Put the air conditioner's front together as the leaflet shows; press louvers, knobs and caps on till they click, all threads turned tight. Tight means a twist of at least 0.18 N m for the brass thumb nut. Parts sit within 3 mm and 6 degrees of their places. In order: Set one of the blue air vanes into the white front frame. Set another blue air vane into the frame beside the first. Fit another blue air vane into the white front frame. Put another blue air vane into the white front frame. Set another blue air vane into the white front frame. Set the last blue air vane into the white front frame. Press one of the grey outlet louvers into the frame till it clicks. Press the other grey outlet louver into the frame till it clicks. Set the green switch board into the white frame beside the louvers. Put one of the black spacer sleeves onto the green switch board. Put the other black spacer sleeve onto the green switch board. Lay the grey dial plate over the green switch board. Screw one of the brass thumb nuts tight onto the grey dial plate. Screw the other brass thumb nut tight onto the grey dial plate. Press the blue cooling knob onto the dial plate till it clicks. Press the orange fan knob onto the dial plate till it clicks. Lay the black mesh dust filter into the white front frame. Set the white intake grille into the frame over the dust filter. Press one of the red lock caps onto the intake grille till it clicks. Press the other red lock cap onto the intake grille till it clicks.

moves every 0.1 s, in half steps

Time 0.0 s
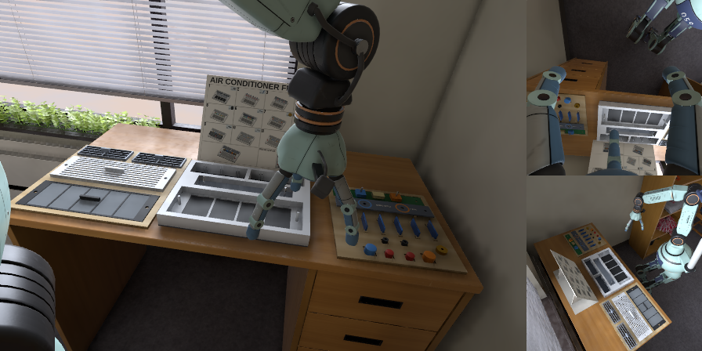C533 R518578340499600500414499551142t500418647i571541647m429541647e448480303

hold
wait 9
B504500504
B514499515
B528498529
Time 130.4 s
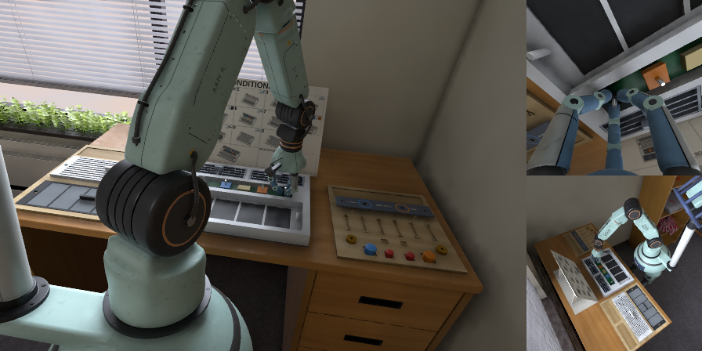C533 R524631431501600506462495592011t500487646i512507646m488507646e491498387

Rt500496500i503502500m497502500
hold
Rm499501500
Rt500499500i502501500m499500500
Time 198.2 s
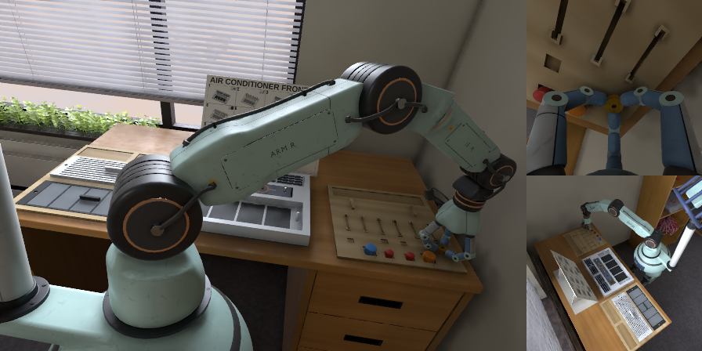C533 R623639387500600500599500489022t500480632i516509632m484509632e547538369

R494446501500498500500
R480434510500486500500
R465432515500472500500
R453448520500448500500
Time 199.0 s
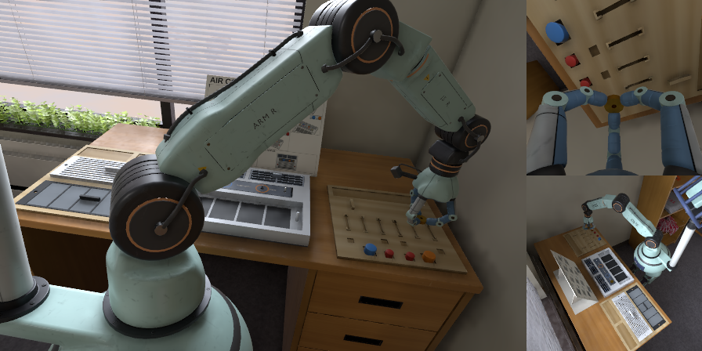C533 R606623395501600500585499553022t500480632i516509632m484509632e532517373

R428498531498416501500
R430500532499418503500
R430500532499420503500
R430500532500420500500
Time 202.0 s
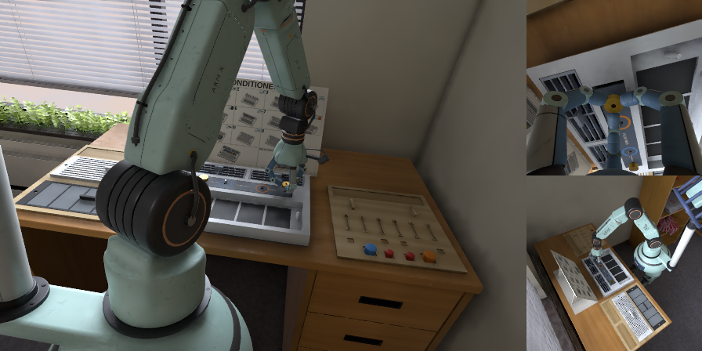C533 R524627430499600498421498438022t500480633i516509632m483509632e491497387

R499502506503502498500
R499506506
R499510503
R501512502
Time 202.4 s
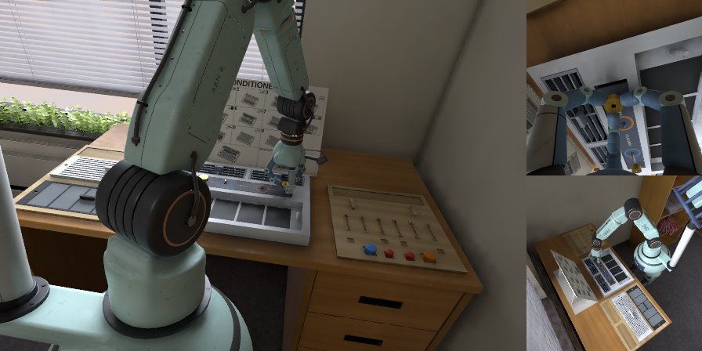C533 R524629431500600500421500439022t500480633i516509632m483509632e491498388

R500512500
R500510500
R500508500
R500500500
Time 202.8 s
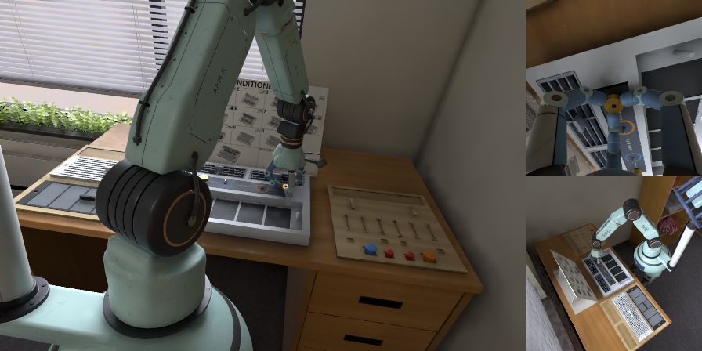C533 R524631431500600500421500439022t500480633i516508632m484508632e492499389

hold
hold
Rt500503499i496497498m503498498
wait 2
R498500501500526500500
R498500501500556500500t500503498i495497497m504497497
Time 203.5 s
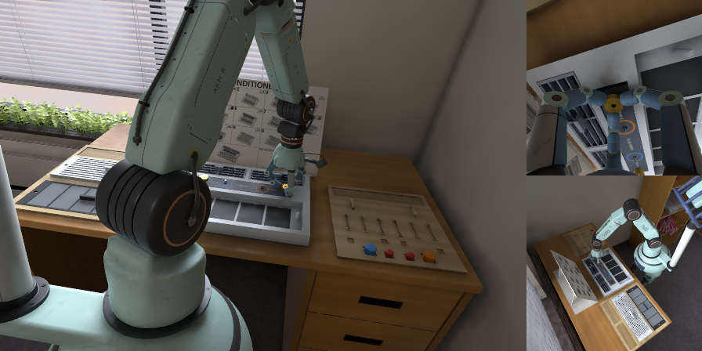C533 R524631431500600500417500445022t500480633i517508632m484509632e491499389

R500500500500582500500i495498497m503497498
R500500500501594502500
R498500501501602502500i495499497
R500500500498602501500
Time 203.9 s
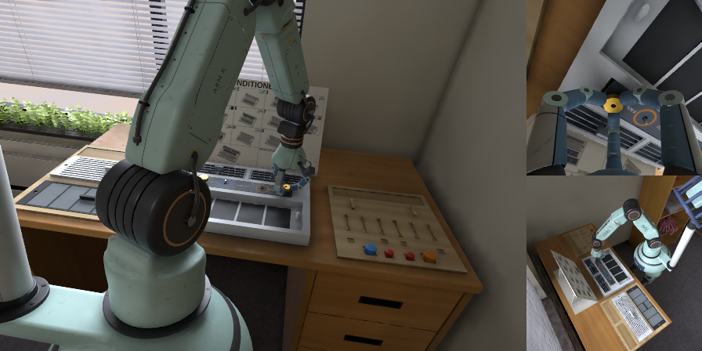C533 R524631431500600500400500500021t500480633i516507632m484509632e492499389

R500500500498604501500m504497497
R500500500498606501500
R500498500500606500500
R500498500500604500500
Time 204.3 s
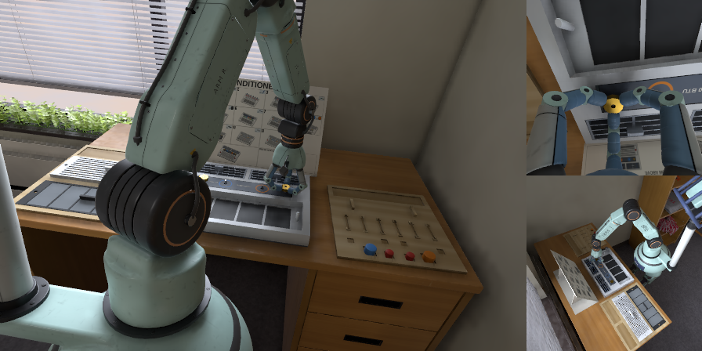C533 R524631431499600499436500577021t500480632i516507632m484509632e492499389

R500500500500604500500
R500500500500604500500
R500498500500604500500
R500498500500602500500
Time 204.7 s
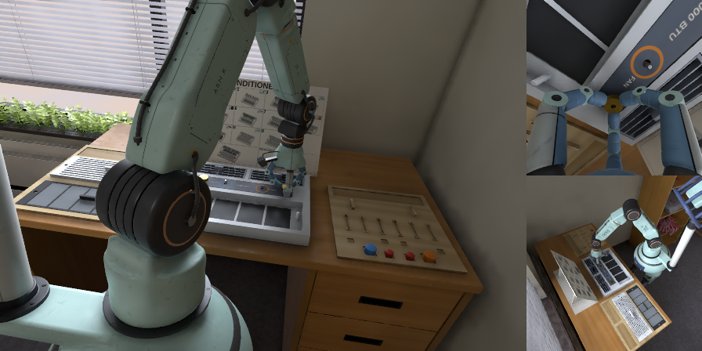C533 R524631431499600499508501600021t500480632i516507632m483509632e492499389

R500500500500604500500
R500500500500606500500m504496498
R499498498500606500500i495499498
R499498498500602500500
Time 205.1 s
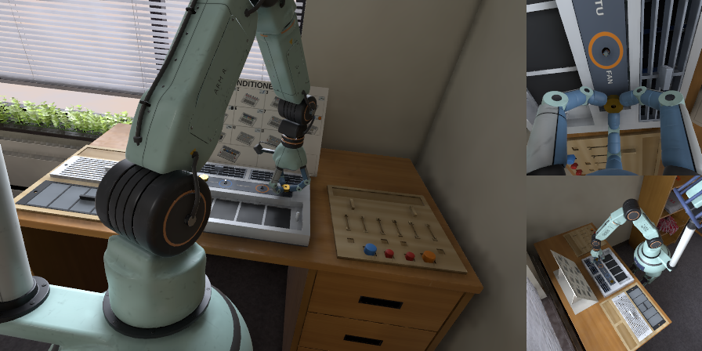C533 R524631431499600499576501565021t500480632i516508632m483509632e492499389

R499500498500604500500m504495497
R499500498500604500500
R499500498500604500500i495499497
R497500499500602500500
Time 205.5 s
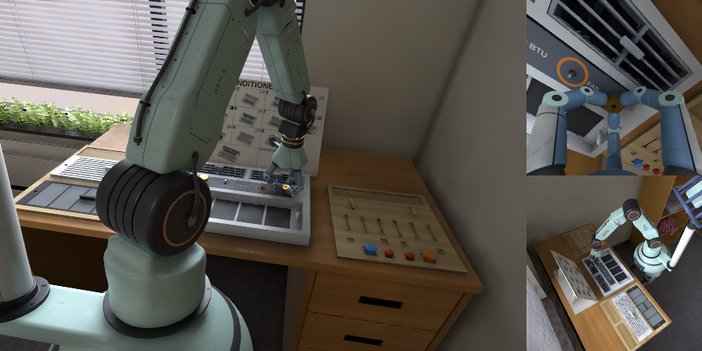C533 R524631431499600500600501492021t500480632i516508632m483509632e492499389

R497500499498604501500
R497500499498604501500
R497500499500602500500
R497500499499604498500
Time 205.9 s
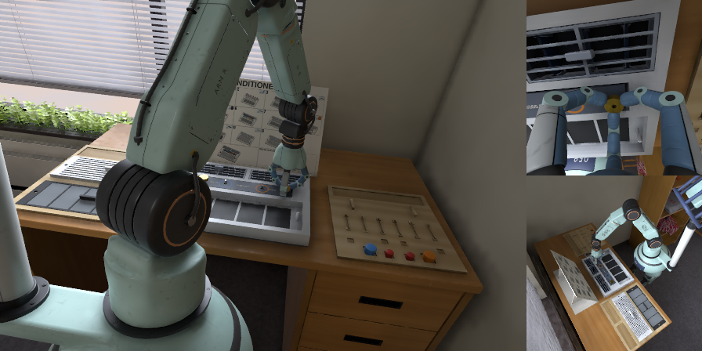C533 R524631431498600500565501424021t500480632i516509632m483509632e492499389

R497500499499602498500
R497498499500602500500
R498498501500606500500
R498500501500602500500i496499498m503497498
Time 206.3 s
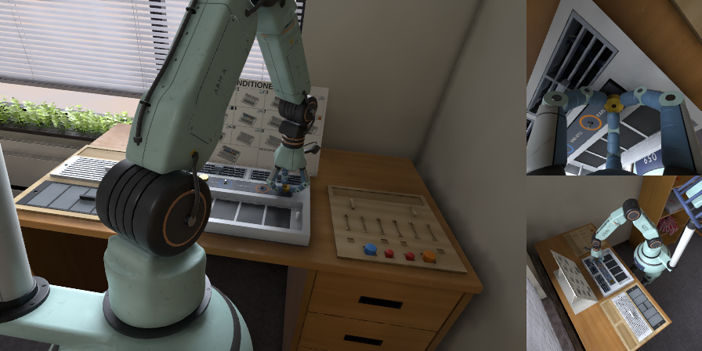C533 R524631431499600500493500400021t500480632i516508632m483508632e492499389

R497500502500576500500t500501499i498500499m501499499
R497500502500546500500t500499500i501501500m499501500
R498500501500508500500t500497500i503502500m497502500
R498500501500472500500t500497500
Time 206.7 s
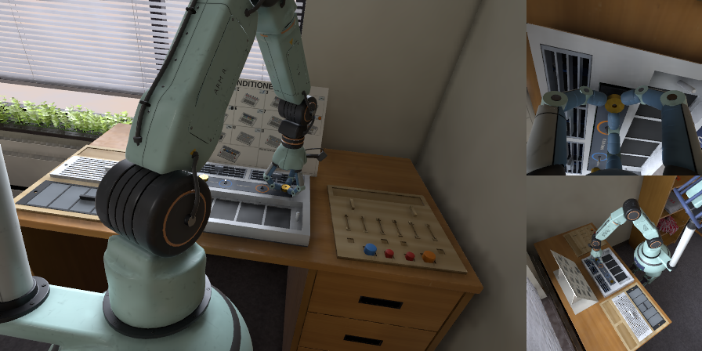C533 R524631431499600500457499410024t500480632i518509632m483509632e492499389

R498500501500436500500m498501500
R500500500500410500500
R500500500500398500500
R500500500502394499500
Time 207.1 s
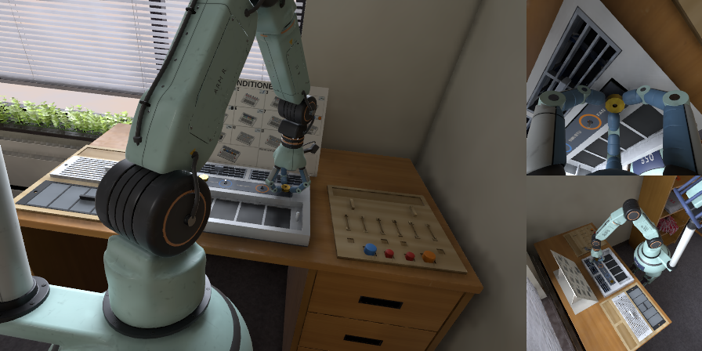C533 R524631431498600499517500401029t500477632i520510632m480511632e492499389

R500500500502394499500
R500500500500396500500
R500502500500396500500i500501500
R500502500500396500500m499501500
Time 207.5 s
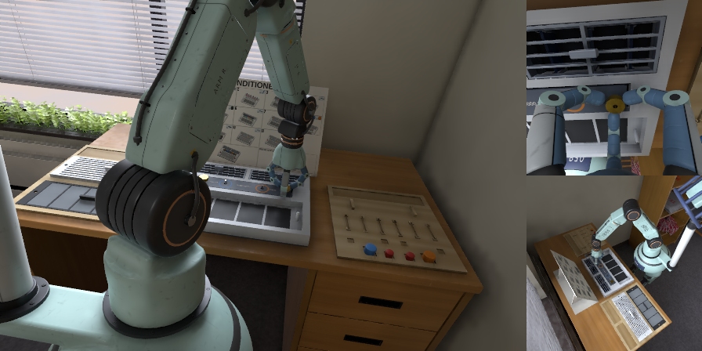C533 R524631431499600500582501442029t500477632i520511632m480511632e492499389

R500500500500394500500
R500500500500394500500
R500500500501398502500
R500502500501396502500
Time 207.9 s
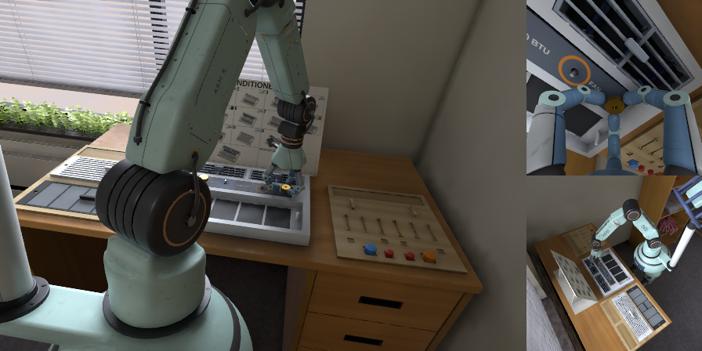C533 R524631431499600500598501517030t500477632i520511632m480511632e492499389

R502502499500396500500
R500500500500396500500
R500500500500396500500
R500500500502396499500
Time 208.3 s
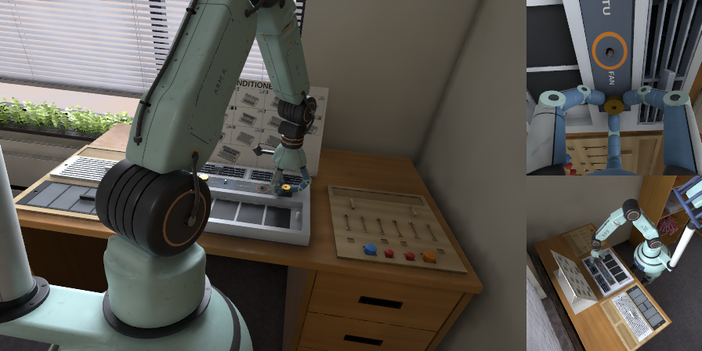C533 R524631431499600499557501582030t500477632i520511632m480511632e492499389

R500500500500396500500
R500500500500396500500
R500502500500394500500
R500502500500394500500
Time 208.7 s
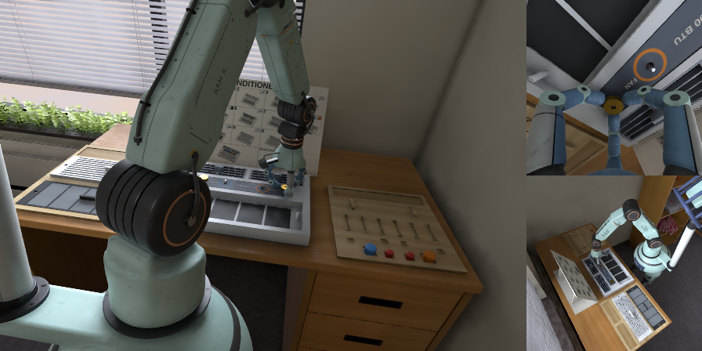C533 R524631431499600500482500598030t500477632i520511632m480511632e492499389

R500500500500396500500
R500500500501396502500
R500500500501396502500
R500502500500396500500
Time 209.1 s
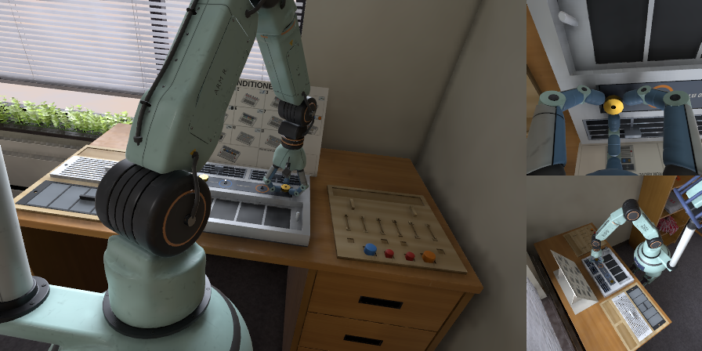C533 R524631431498600500418499557030t500477632i520511632m480511632e492499389

R500502500502396499500
R500500500502396499500
R500500500500398500500
R500500500500400500500t500505500i496498500m504498500
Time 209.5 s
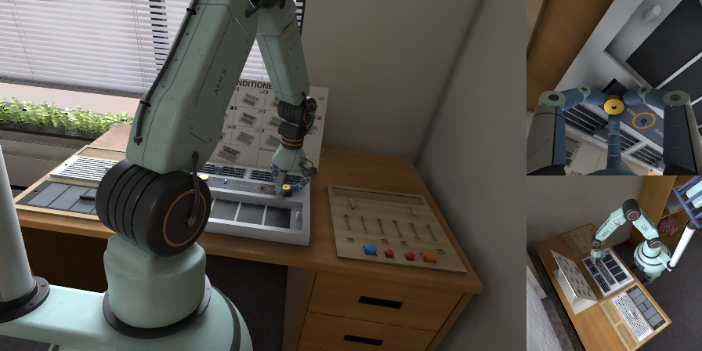C533 R524632431499600500401499483030t500477632i520511632m480511632e492499389

R500500500500412500500
R500500500500432500500i496498500m504498500
R500500500500460500500t500498500i501500500m504498500
Ri501500500m502499500
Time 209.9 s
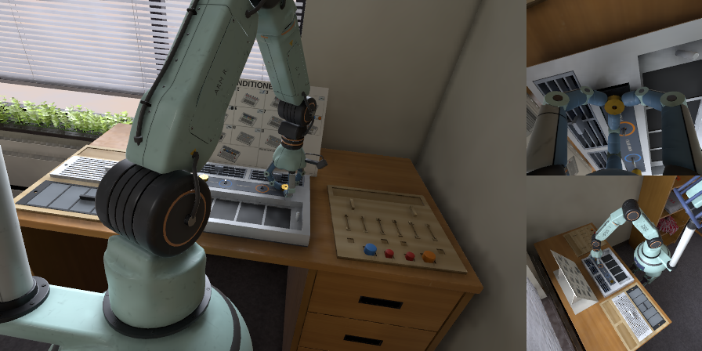C533 R524632431499600499423498437023t500480633i517511633m483509633e492500390

Rt500501499i497497498m502499498
Rt500504498i494496497m505498497
Rt500505498i493496496
R500500500500504500500t500502499i496498498m503499498
